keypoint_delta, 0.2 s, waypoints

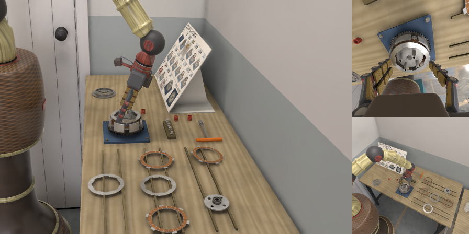R -148 638 1330, -34 94 7, -10 4 -99, 101. Base. Camera 1544, 3 44 90, 100 -6 0

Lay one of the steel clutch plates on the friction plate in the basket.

R500501502500500495501499504 B500500500
